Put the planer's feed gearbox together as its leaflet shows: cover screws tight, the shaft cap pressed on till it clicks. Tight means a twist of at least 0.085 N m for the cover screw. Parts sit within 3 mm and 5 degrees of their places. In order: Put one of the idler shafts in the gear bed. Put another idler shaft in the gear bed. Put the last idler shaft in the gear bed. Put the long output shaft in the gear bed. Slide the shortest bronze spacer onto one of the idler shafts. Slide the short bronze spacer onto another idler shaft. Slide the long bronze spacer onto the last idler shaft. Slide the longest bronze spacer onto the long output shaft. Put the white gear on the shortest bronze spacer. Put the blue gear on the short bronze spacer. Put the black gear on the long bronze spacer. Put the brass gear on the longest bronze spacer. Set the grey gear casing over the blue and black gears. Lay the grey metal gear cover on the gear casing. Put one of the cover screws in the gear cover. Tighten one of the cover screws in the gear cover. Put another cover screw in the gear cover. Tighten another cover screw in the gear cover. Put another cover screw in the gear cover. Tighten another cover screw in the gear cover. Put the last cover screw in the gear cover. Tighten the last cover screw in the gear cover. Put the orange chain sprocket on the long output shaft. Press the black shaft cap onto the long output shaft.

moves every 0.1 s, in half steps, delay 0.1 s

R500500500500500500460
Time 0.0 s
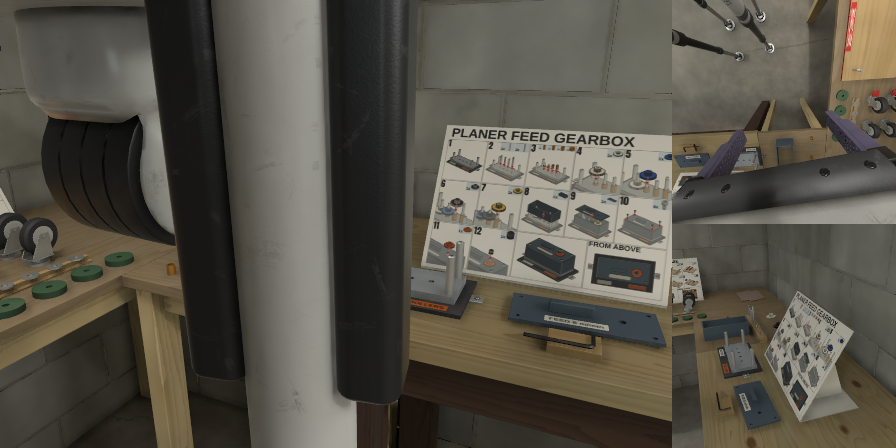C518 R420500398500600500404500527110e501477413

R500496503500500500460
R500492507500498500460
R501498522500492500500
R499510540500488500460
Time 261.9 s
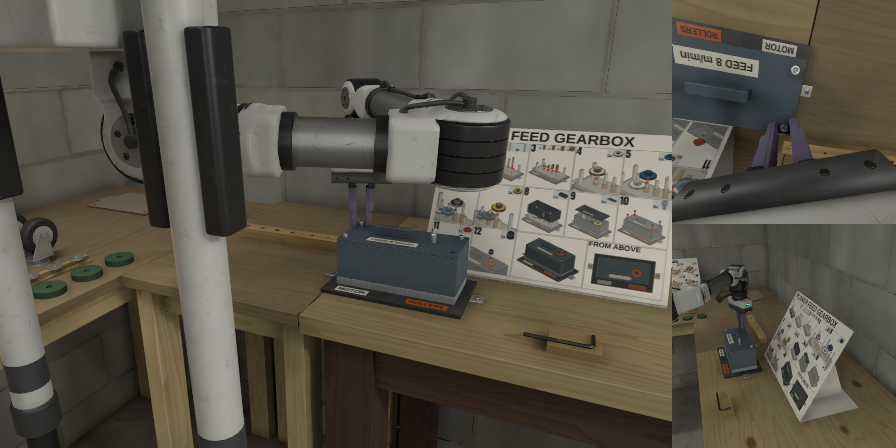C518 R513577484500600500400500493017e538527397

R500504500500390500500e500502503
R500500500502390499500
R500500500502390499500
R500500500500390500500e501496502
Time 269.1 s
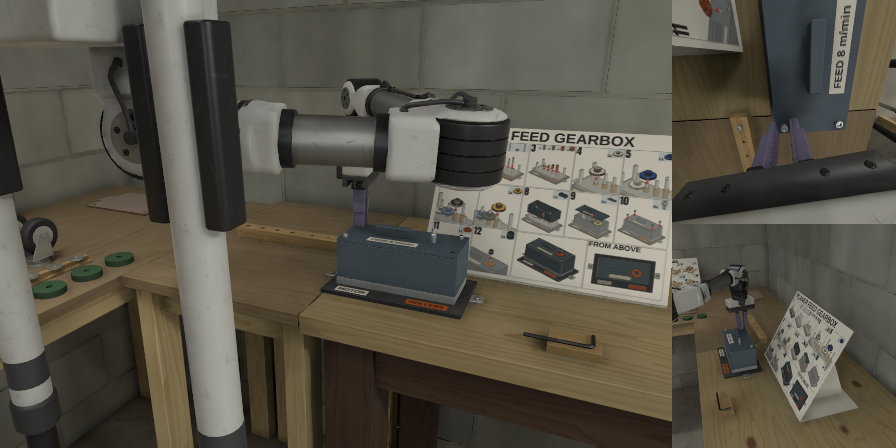C518 R513577484500600500483500401017e538527397

R499502498500390500500
R500500500500390500500
R500498500502390499500e500498497
R500500500502390499500
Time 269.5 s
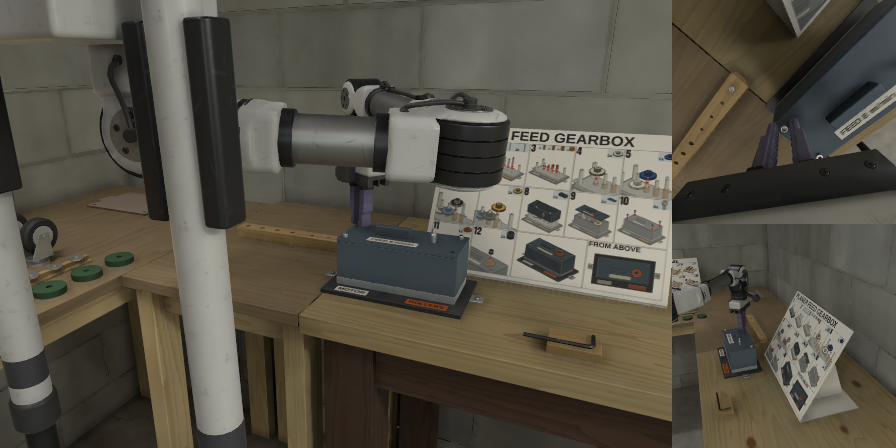C518 R513578484500600500560500420017e538527397

R500500500500390500500e500500500
R500500500500390500500
R500500500500398500483e500498500
R500502500501432502500
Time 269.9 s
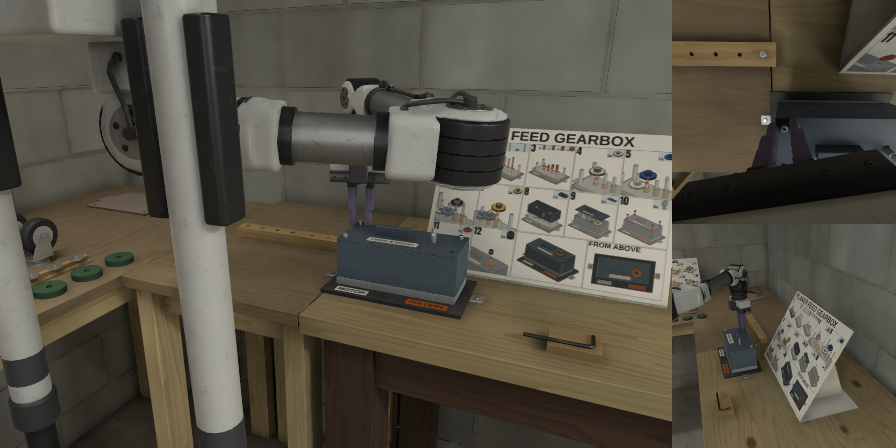C518 R513578484500600500599500490017e538527397

R500500500501470502500
R500500500500492500500
hold
hold
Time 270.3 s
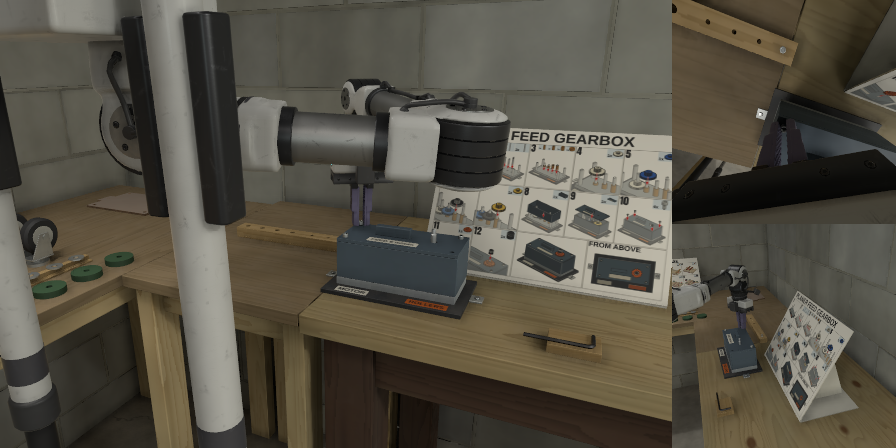C518 R513578484500600500599500512009e537527397

hold
hold
R500498500500546500500e500498500
R500500500500592500500
R500500500500608500500e500496500
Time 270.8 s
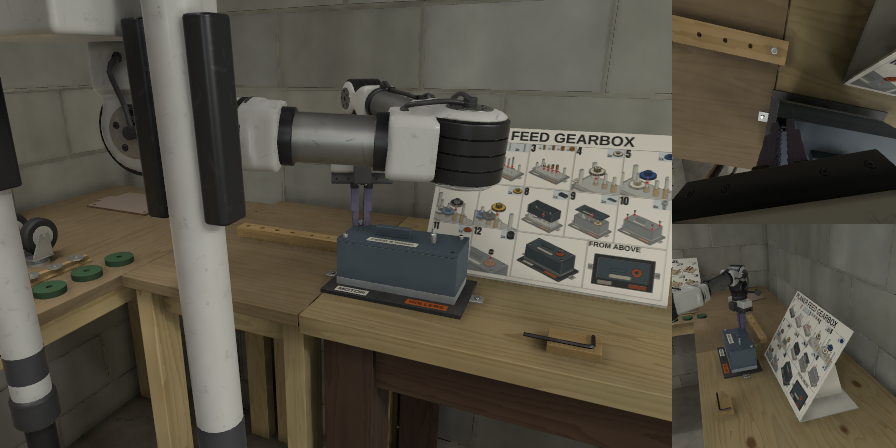C518 R513578484500600500599500489009e538527397

R500498500500608500500
R500498500498610501500
R500498500498610501500e500498503
R500500500500610500500
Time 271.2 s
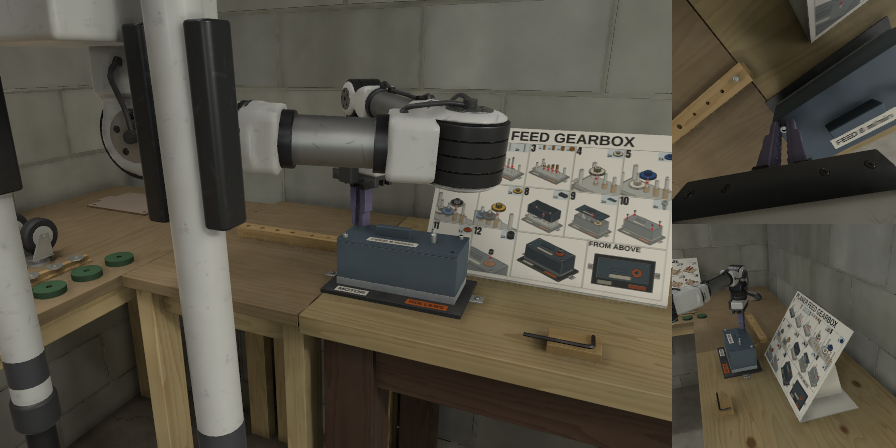C518 R513578484499600500560500420009e538528397

R500500500500610500500e500494497
R500500500498610501500
R500498500498610501500
R498498501498610501500e500500503
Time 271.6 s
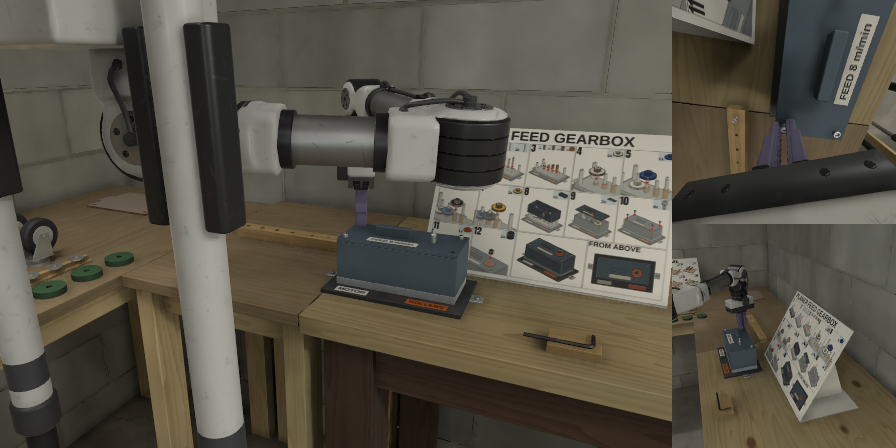C518 R513578484500600500482500402009e538527397

R498500501500610500500
R498500501500610500500e500498503
R500500500498610501500
R500500500498610501500e500498503
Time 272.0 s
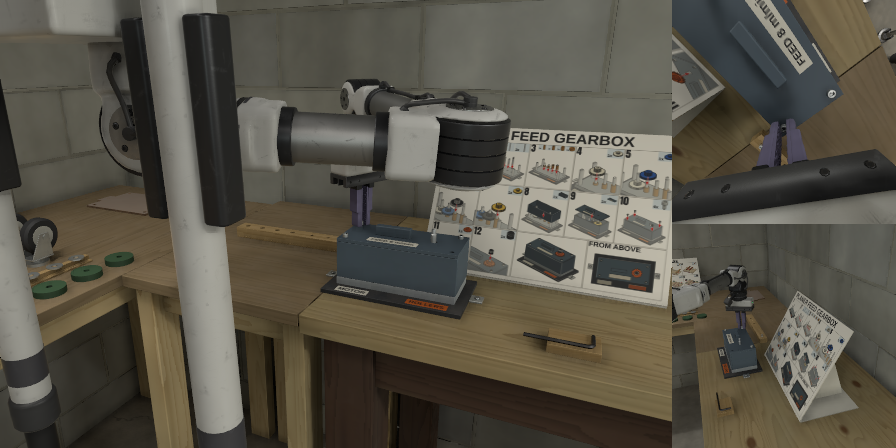C518 R513578484500600500415500447009e537527397

R500500500498610501500
R500500503500610500500e501494502
R500500503500610500500
R501500502500610500500
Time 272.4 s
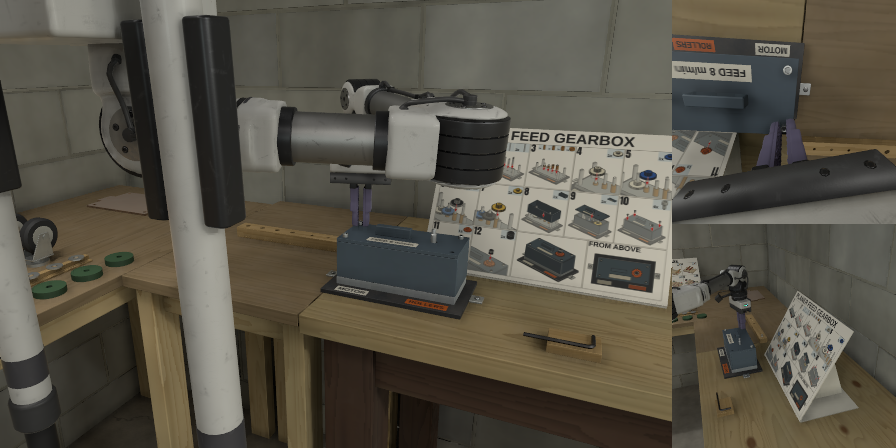C518 R513578484500600500403500526009e538527397

R501500502500610500500e500502500
R501500502500610500500
R501500502500610500500e500494497
R501500502500610500500
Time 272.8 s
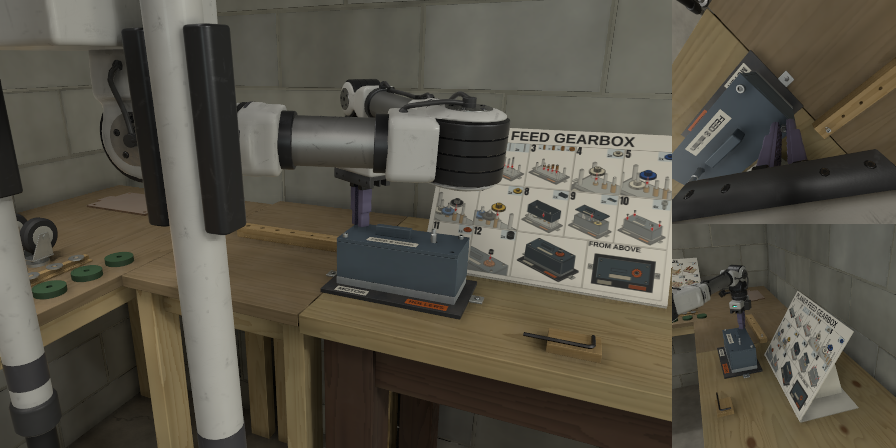C518 R513578484500600500453500588009e538527397

R501500502500610500500
R501500502500610500500e500502500
R501500502500610500500
R500500500500612500500e498500501
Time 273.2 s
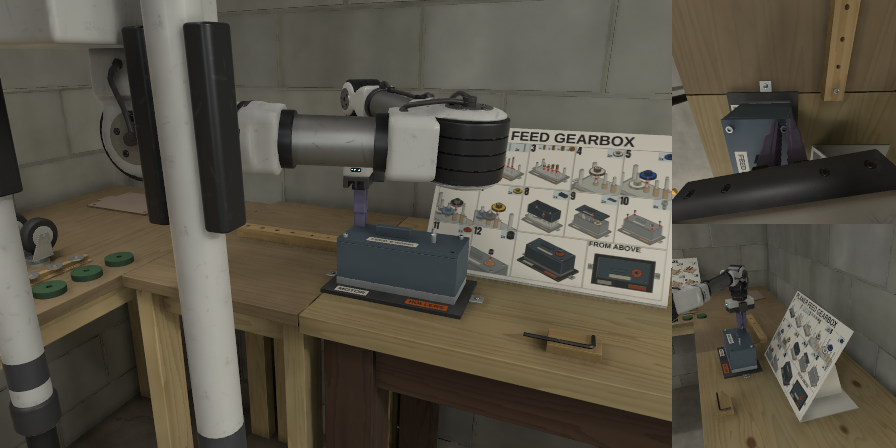C518 R513578484500600500533500595009e538527397

R500500500500604500515
R500500500500568500508e500496500
R500498500500522500500
R500498500500464500500
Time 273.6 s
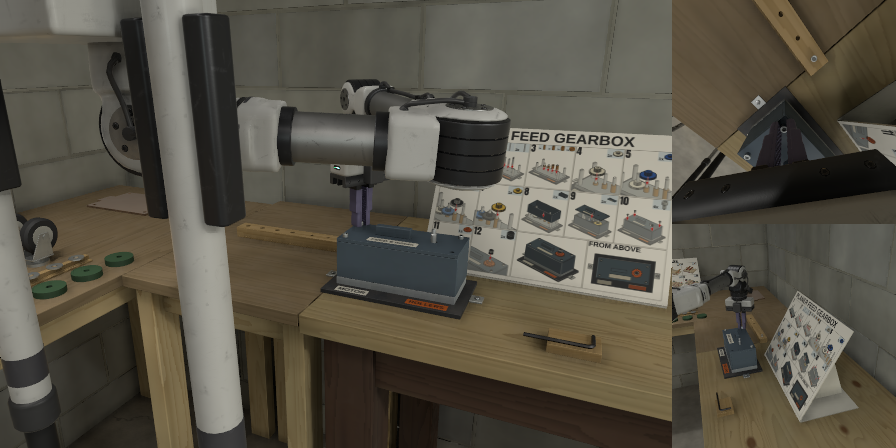C518 R513578484500600500581500559016e538527397

R500500500500416500500
R500500500500394500500e500500500
R500500500500390500500
R500500500500390500500e501494502
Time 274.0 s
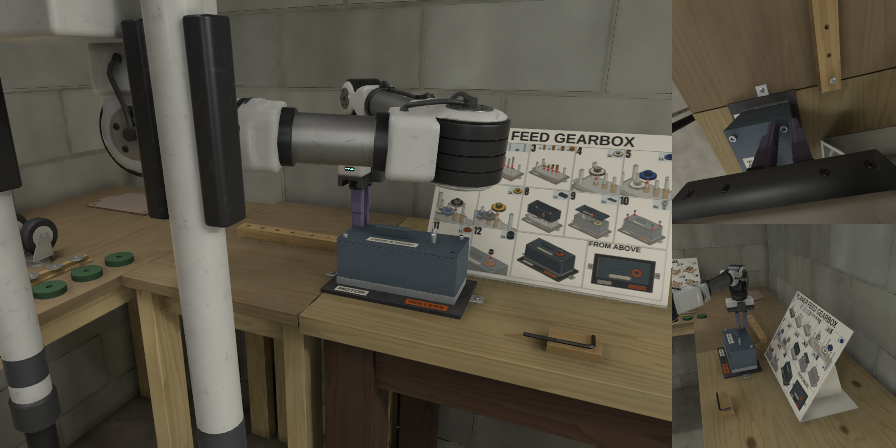C518 R513578484500600500533500594017e538527397

R500502500500390500500
R500498500502388499500e499498498
R501500502503388500500
R500502500500390500500
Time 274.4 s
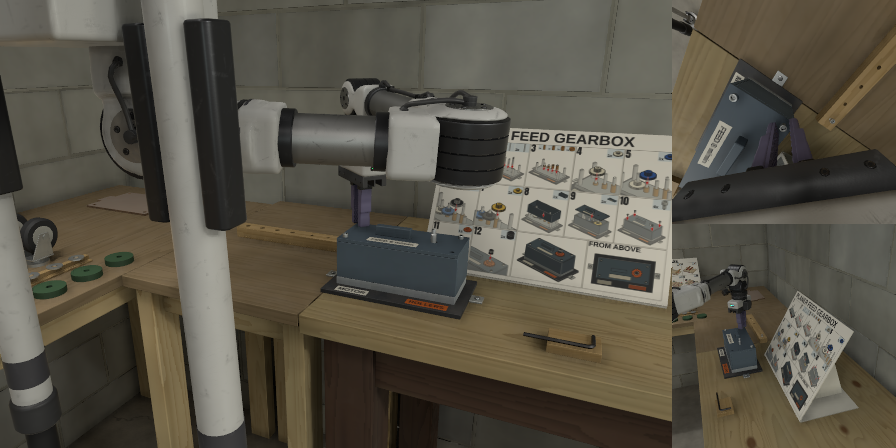C518 R513577484500600500452500588017e538527397

R500502500500390500500e501502502
R500500500500390500500
R500498500500390500500e499496498
R500498500502390499500
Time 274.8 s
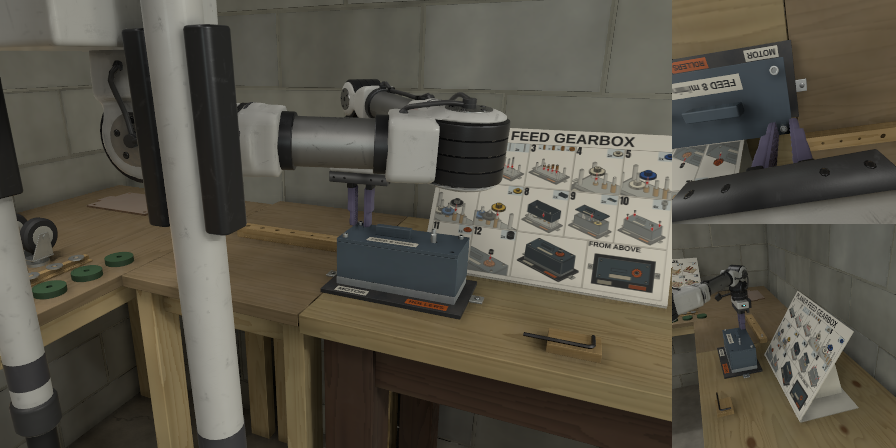C518 R513578484500600500403500525017e538527397

R500502500502390499500
R500504500500390500500e501504502
R500498500500390500500
R500498500500390500500e500498500
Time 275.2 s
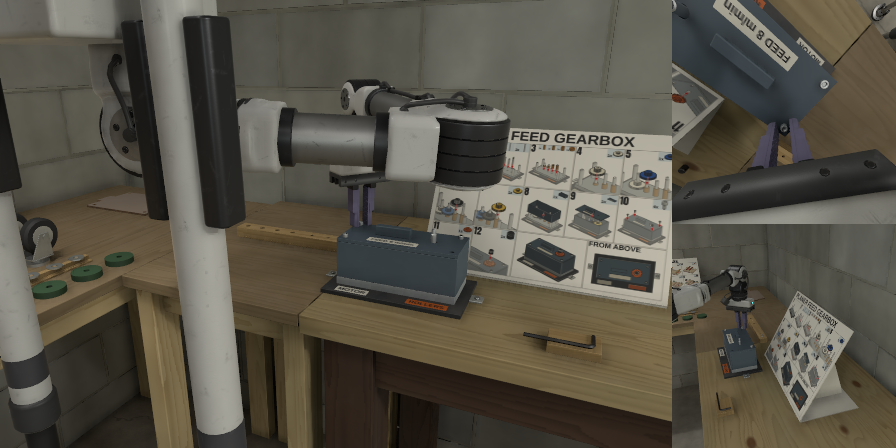C518 R513578484500600500416500446016e538527397

R500498500502390499500
R500502500502390499500e501496494
R500502500500390500500
R501498502500390500500
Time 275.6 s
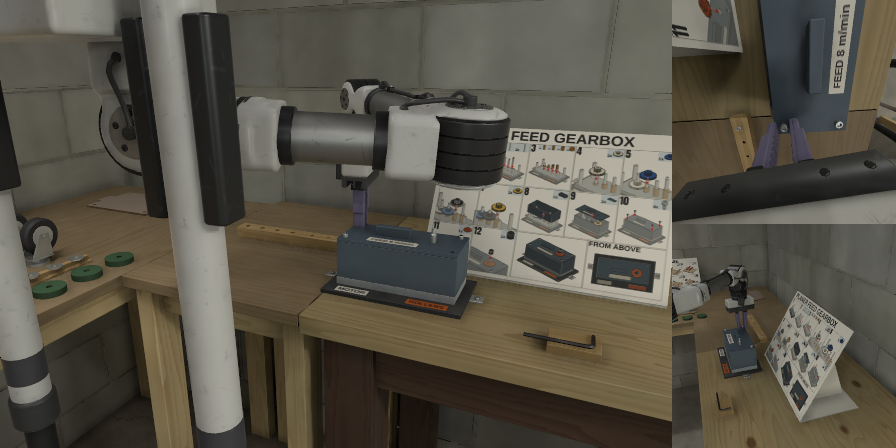C518 R513578484500600500482500402017e537527397

R500498500500390500500e500500500
R499500498502392499500
R500500500503392500500e499498498
R500502500500390500500
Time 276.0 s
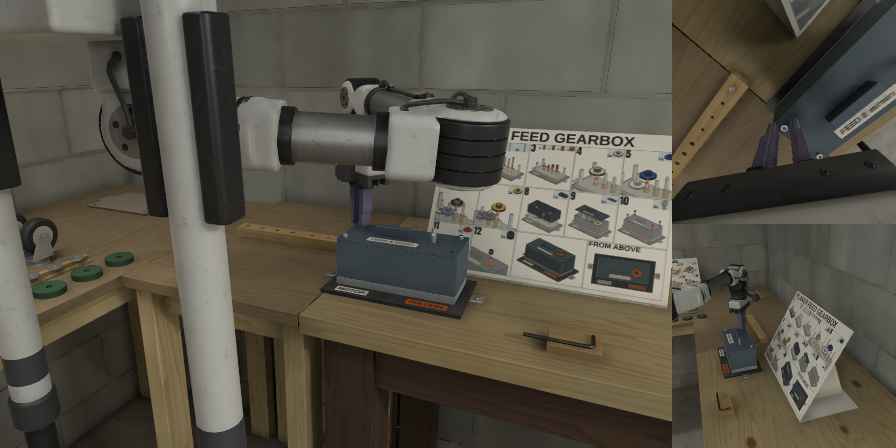C518 R512578484500600500560500420017e538527397

R500500500500390500500e501494502
R500500500502390499500
R500498500502396499483
R500498500500432500500e500498503
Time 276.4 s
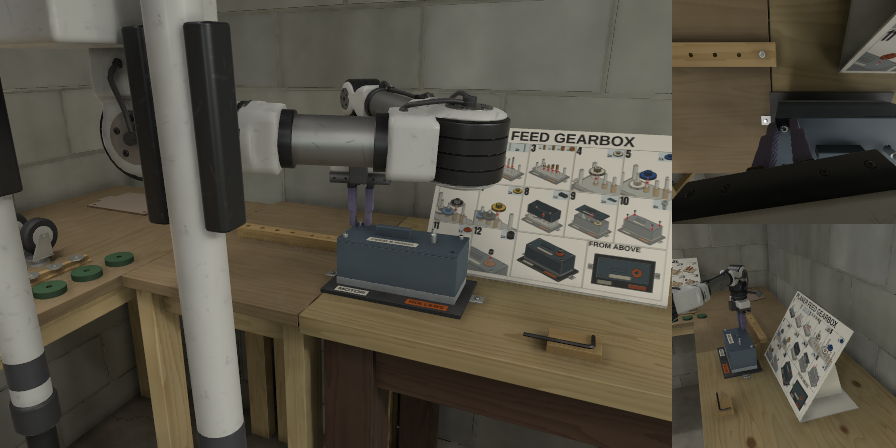C518 R513578484500600500599500489017e538527397

R500500500500470500500
hold
R500502500500498500500
hold
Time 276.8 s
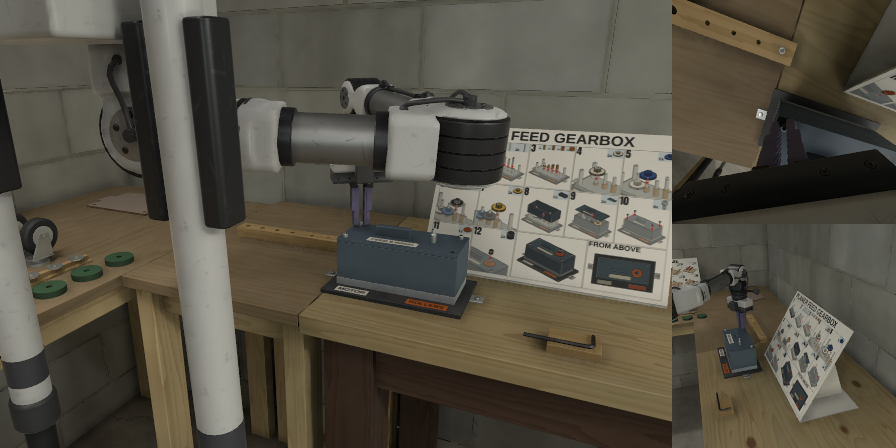C518 R513577484500600500599500512009e538527397

hold
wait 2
R500502500500546500500
R500502500498592501500e500502500
R500502500498610501500
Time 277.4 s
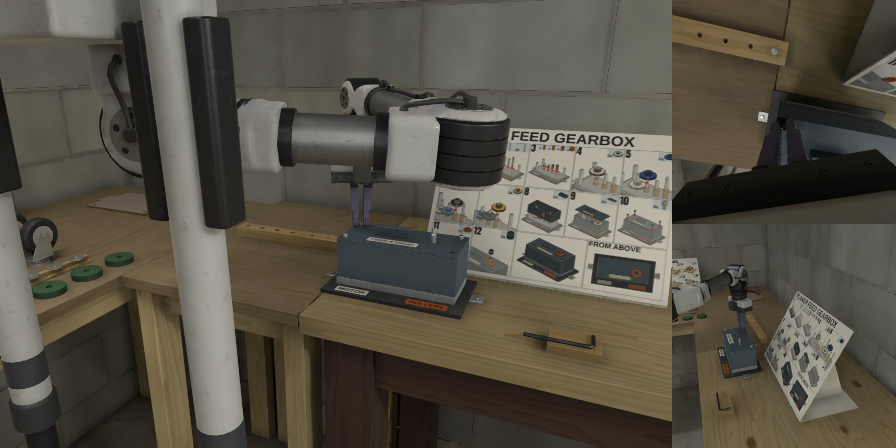C518 R513577484500600500599500489009e538527397

R500502500500610500500e500496497
R500502500500610500500
R500502500498610501500e500500500
R500502500498610501500
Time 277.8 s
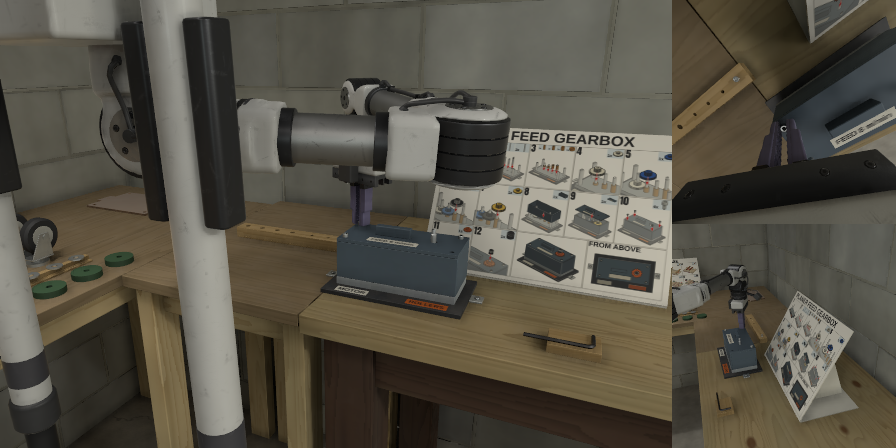C518 R513577484500600500559500420009e538527397

R500502500500610500500e500498497
R498502501500610500500
R498502501498610501500
R498502501498610501500e500500503
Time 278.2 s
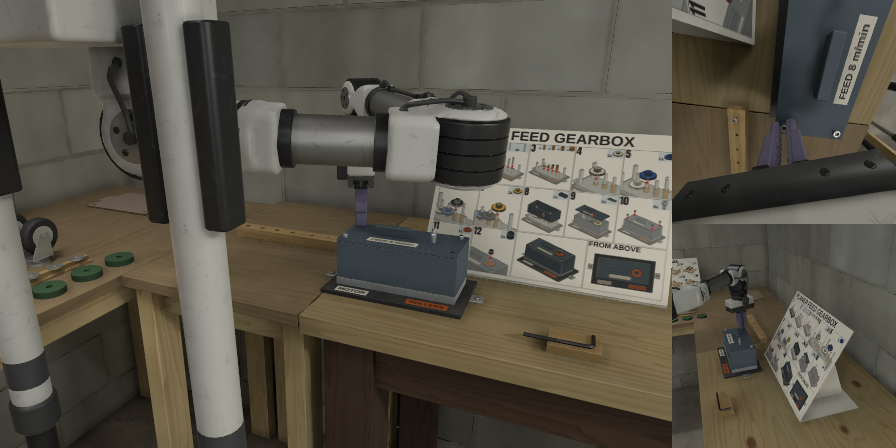C518 R513578484500600500481500402008e538527397

R498502501500610500500
R498502501500610500500e500498500
R498502501498610501500
R498502501500610503500e500498500
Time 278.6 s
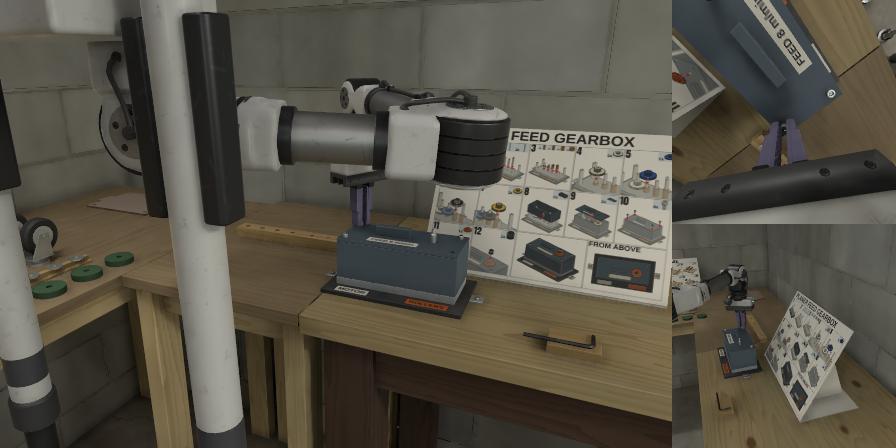C518 R513578484500600500415500447008e538527397

R500502503501610502500
R500502503500610500500
R500502503500610500500e500502500
R500502503500610500500
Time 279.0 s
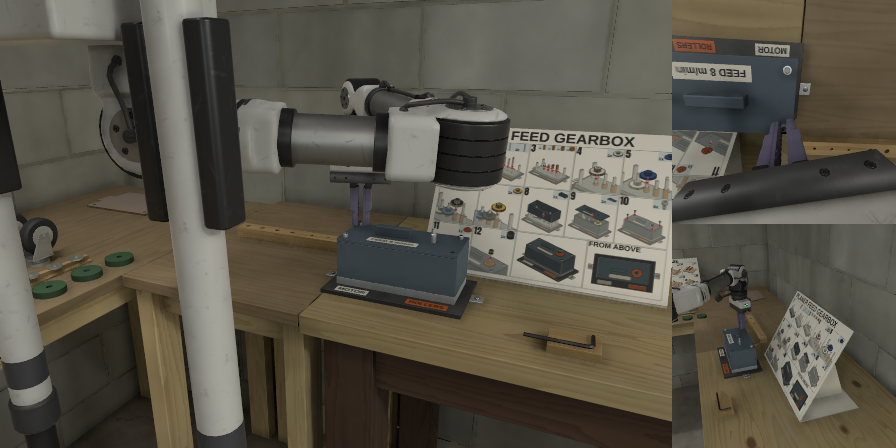C518 R513578484500600500403500526008e538527397

R501502502500610500500e500498500
R501502502500610500500
R501502502500610500500e500496500
R501502502500610500500
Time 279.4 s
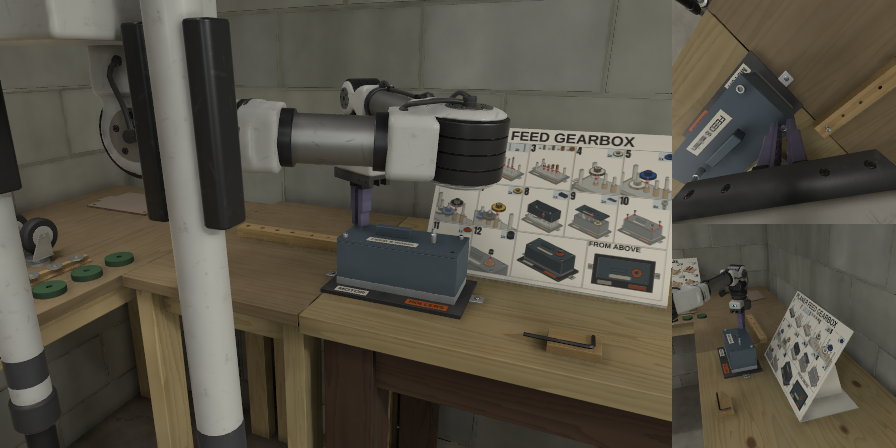C518 R513578484500600500453500589008e538527397

R501502502500610500500
R501502502500610500500e500498497
R501502502500610500500
R501502502500610500500
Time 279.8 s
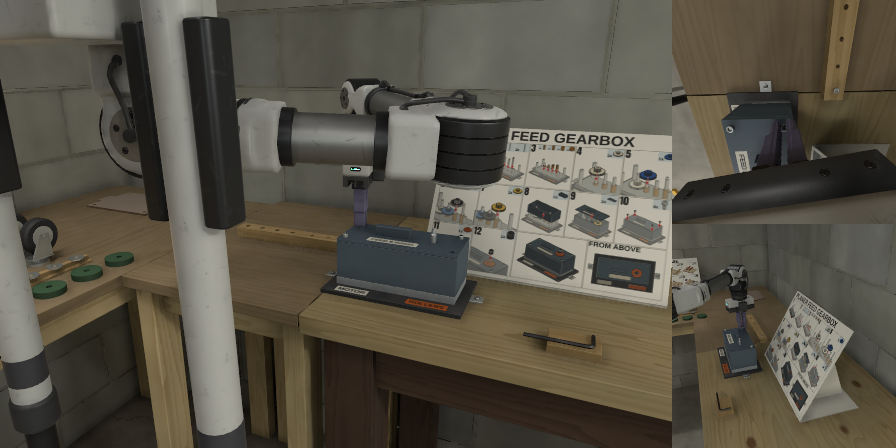C518 R513578484500600500533500594008e538527397

R500502500500602500514e500500497
R500502500500568500508
R500502500500522500500
R501500502500466500500
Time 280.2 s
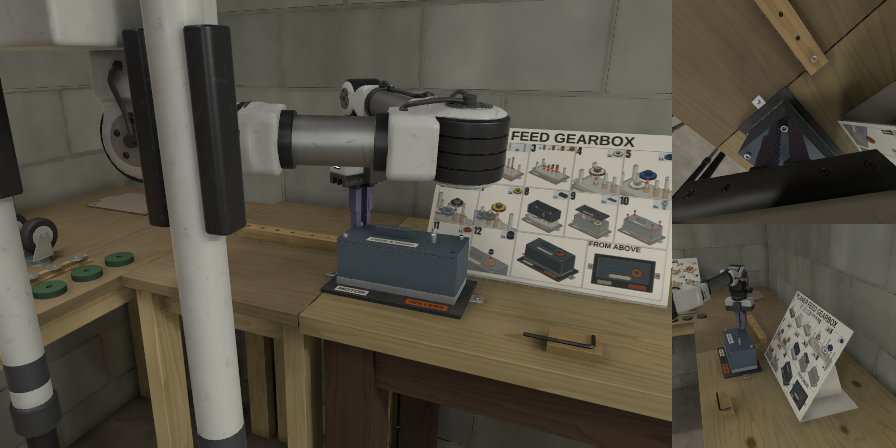C518 R513578484500600500581500559019e538527397

R500500500500420500500e500498500
R500500500500400500500
R500500500502398499500
R500500500500398500500e500502500
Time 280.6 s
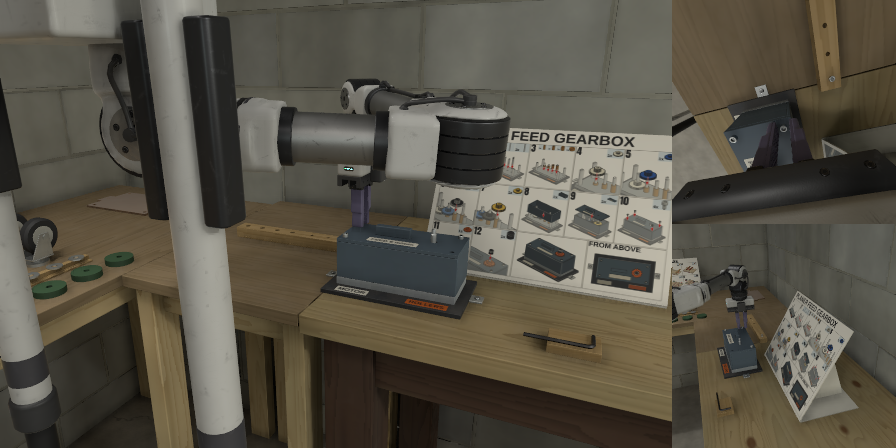C518 R513578484500600500536500593016e538527397

R500498500500396500500
R500500500500396500500e502496499
R500502500500396500500
R500498500500398500500e500500500
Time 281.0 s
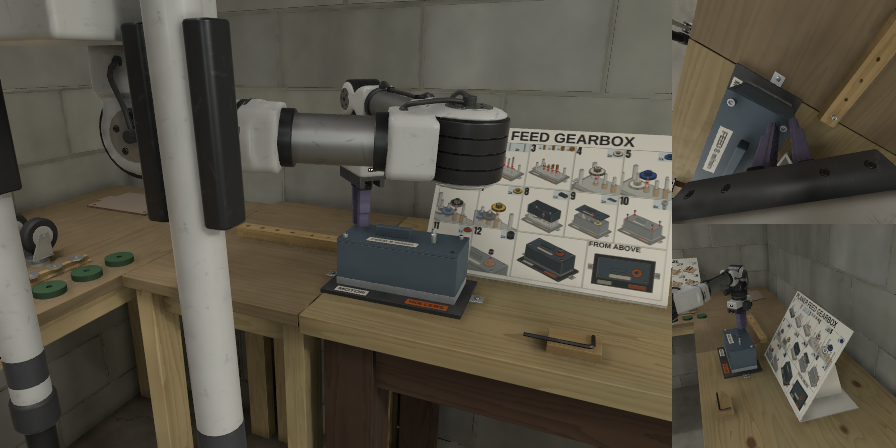C518 R512578484500600500461500592017e538527397

R500498500503398500500
R502502499502396499500e499498498
R500504500500396500500
R500500500500398500500e500498503
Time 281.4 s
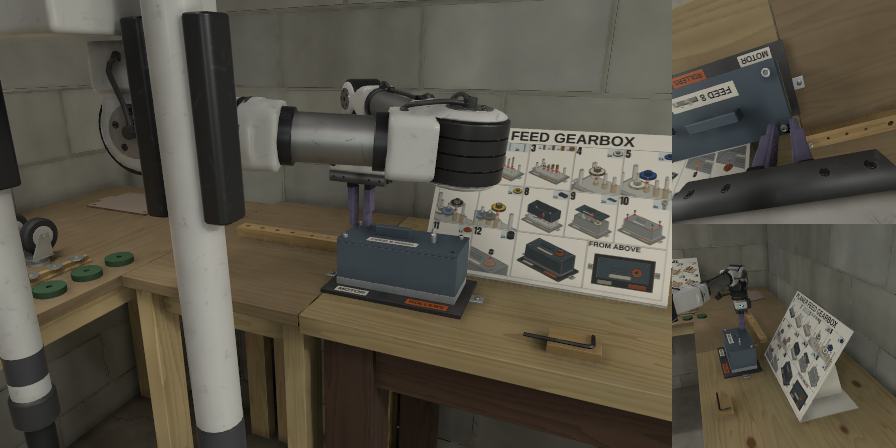C518 R513578484500600500408500538016e537527397

R500500500500398500500
R500498500502396499500e500498500
R500500500502396499500
R500500500500398500500e501496502
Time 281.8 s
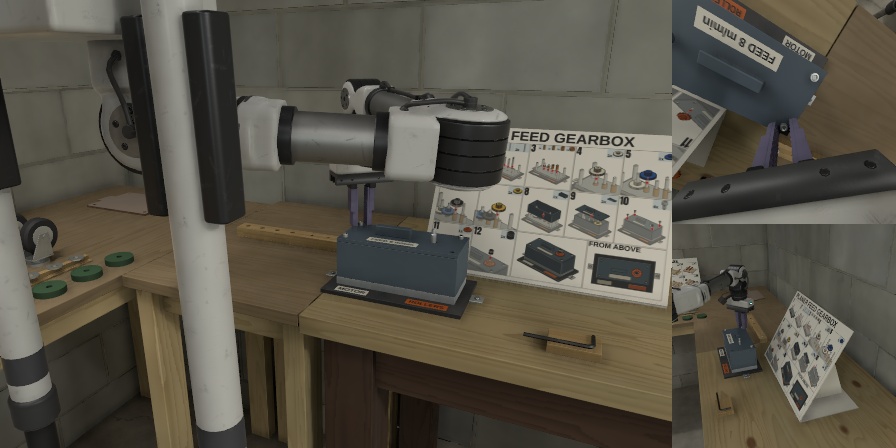C518 R513578484500600500407500463016e537527397

R500500500500398500500
R500500500502396499500e500498497
R500500500502396499500
R500500500500398500500e500500500
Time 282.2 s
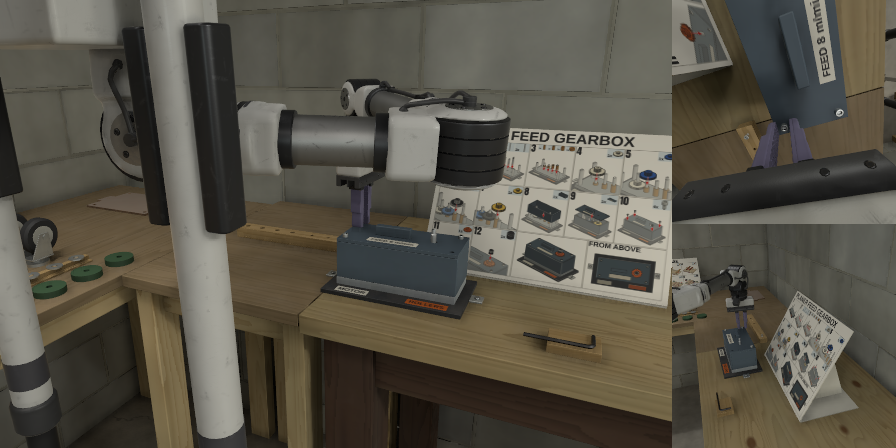C518 R513578484500600500459500409016e538527397

R500500500500404500483
R500500500500436500500
R500502500500472500500
R500500500500492500500
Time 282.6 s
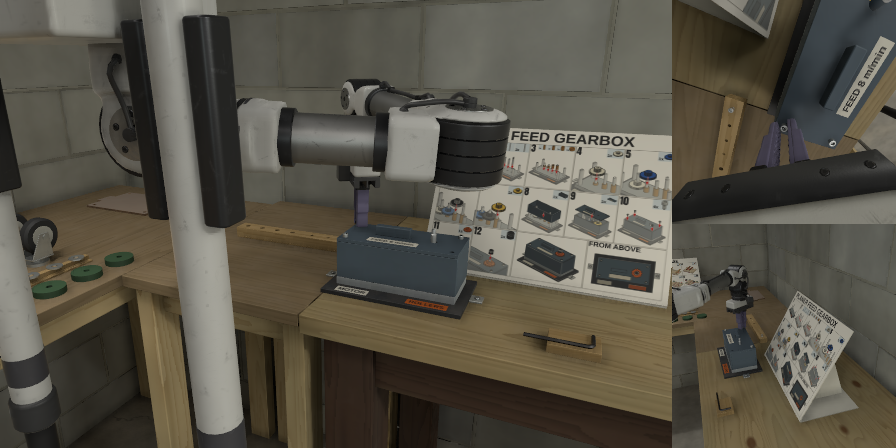C518 R513578484500600500515500401009e538527397

hold
hold
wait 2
R500500500500542500500e500494500
R500500500500584500500
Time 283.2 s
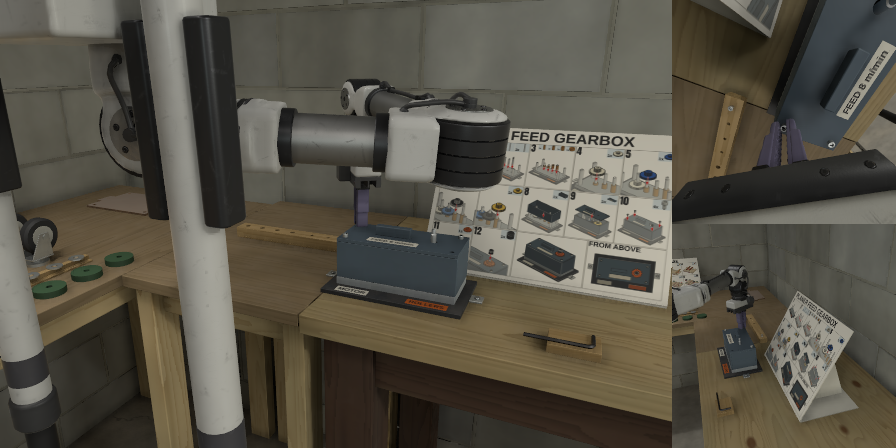C518 R513578484500600500513500401008e538527397

R500500500500602500500
R500500500500604500500e500498497
R500500500500604500500
R500500500498602501500
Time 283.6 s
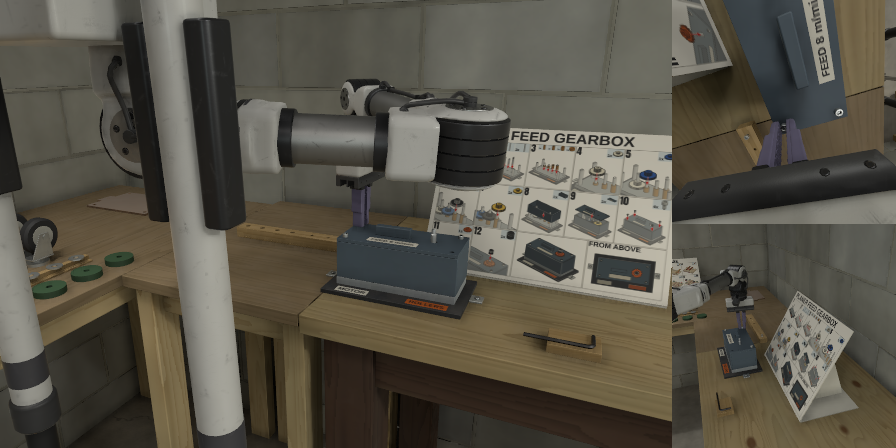C518 R513578484500600500442500419008e538527397

R500500500498602501500e500500503
R500500500498602501500
R500500500500604500500e500496497
R500500500500604500500
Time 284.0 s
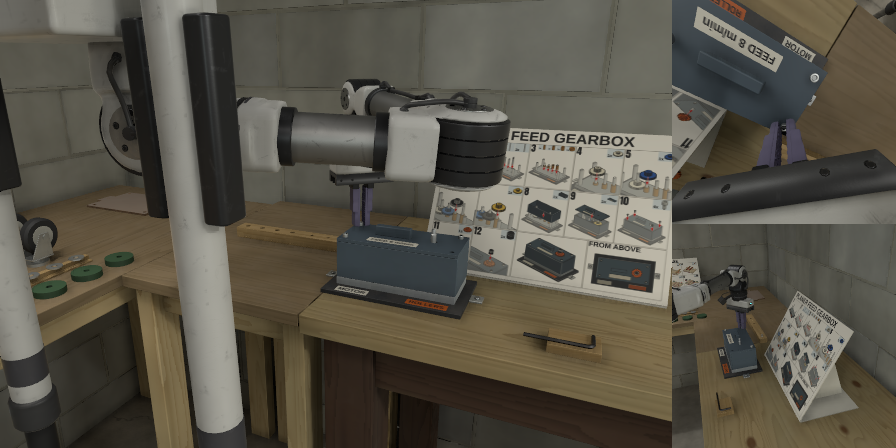C518 R513578484500600500402500482008e537527397

R500500500498602501500
R500500500498598501500e500498503
R500500500500574500500
R500500500500550500500
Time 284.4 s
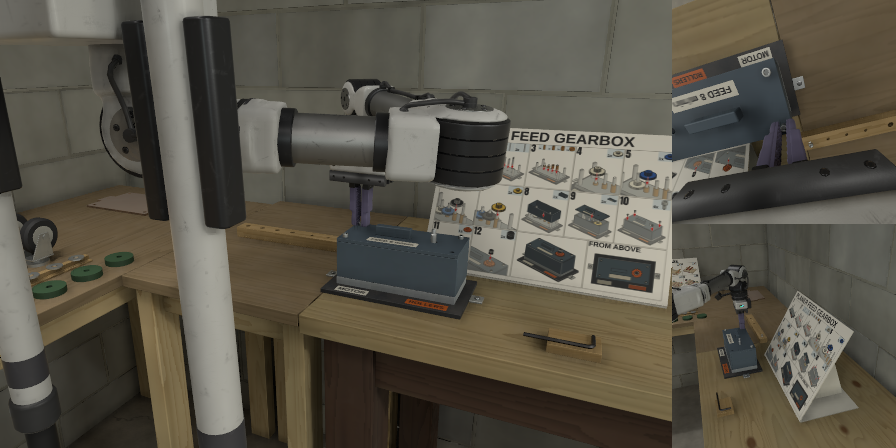C518 R513578484500600500415500552008e538527397

R500500500500538500500
R500500500500534500500
R500500500500532500500e500496500
R500500500500492500500
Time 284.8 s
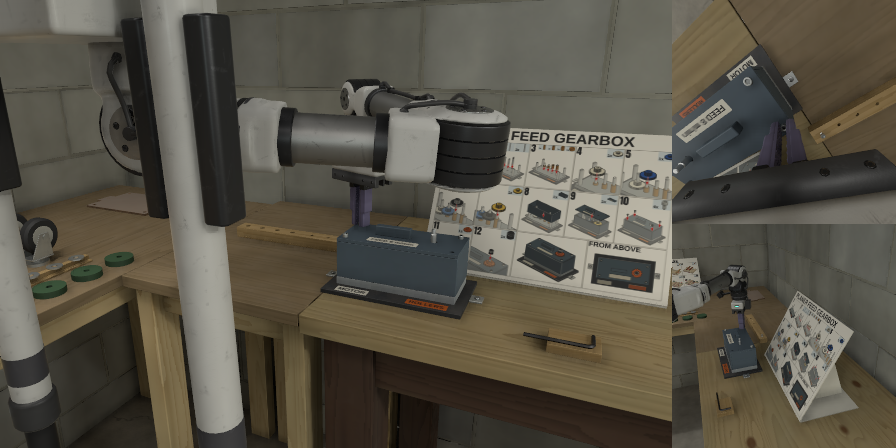C518 R513578484500600500433500574008e537528397

hold
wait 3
R500500500500500500514
R500500500500500500507
hold
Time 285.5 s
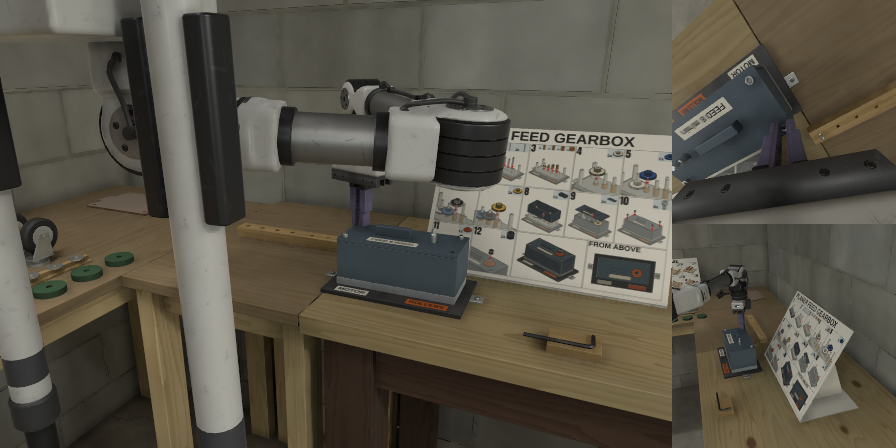C518 R513578484500600500428500570008e537527397

hold
hold
hold
R500498500
R500490500
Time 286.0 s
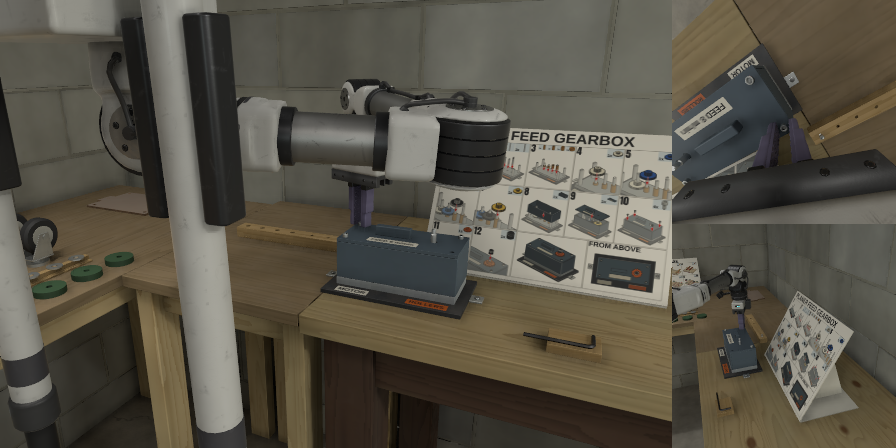C518 R513578484500600500428500570015e537527397

R500486500
R500490500
hold
hold
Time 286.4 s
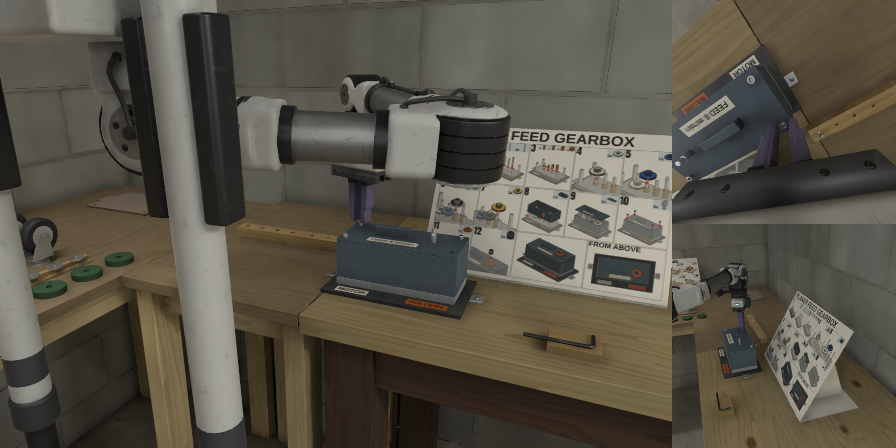C518 R513576484500600500428500570015e538526397

R500500500500500500485
hold
hold
hold
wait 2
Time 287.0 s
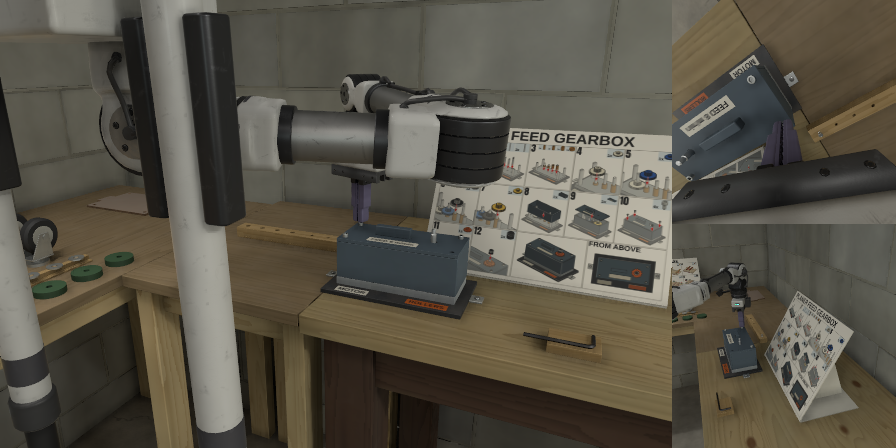C518 R513576484500600500428500570000e538526397

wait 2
R500502500
R500508500
R500512500
R500514500
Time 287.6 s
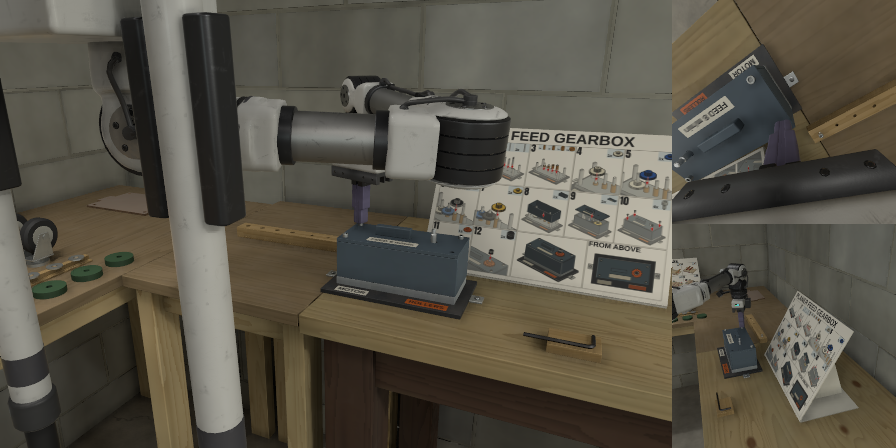C518 R513577484500600500428500570000e538527397

R500518500
R500524500
R500528500498506501500
R500532500498522501500
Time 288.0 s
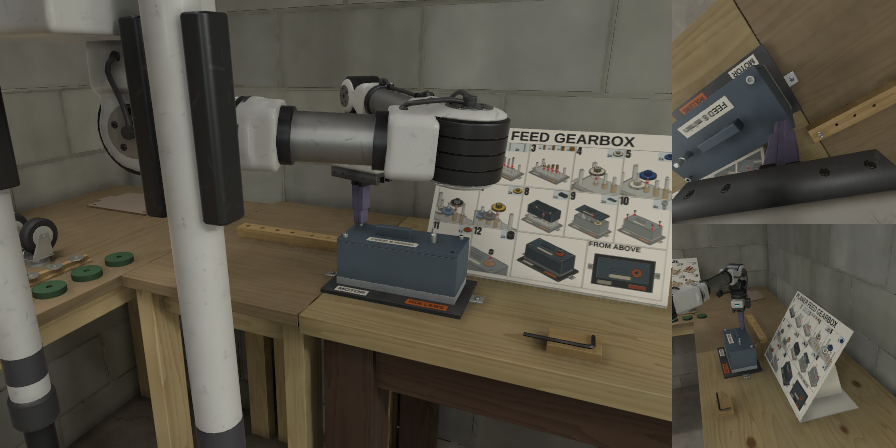C518 R513577484500600501429500570000e537527397

R500532500498538501500
R500534500498546501500
R500534500498548501500
R500534500497548502500
